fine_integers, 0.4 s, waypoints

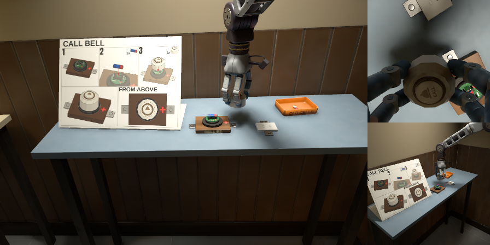R 917 199 83, 0 -1 -100, -87 49 -1, 39, tips 19 -27 146, 18 28 146, -18 28 146, -18 -27 146. Camera 121 320 456, 86 6 -50, 4 -100 -5
91713,19891,8299,15792,-27136,152,3863,1900,-2660,14566,1842,2804,14606,-1842,2804,14582,-1842,-2703,14601

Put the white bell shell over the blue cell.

88315,27591,7579,19113,-24886,51,2385,1810,339,13356,1842,-1534,12441,-1842,-1507,12499,-1842,1585,12449
